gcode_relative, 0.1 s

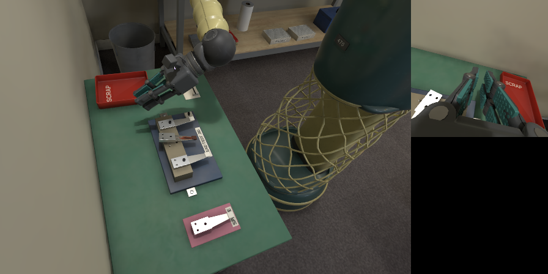R 858 60 126, 82 2 -57, 2 -100 0, 14. Camera 890 523 605, -26 -52 -81, -95 30 11

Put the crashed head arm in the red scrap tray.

G91 G1 X-6.8 Y12.7 Z-0.1 A0.2 B-0.1 C-0.2 S36.9
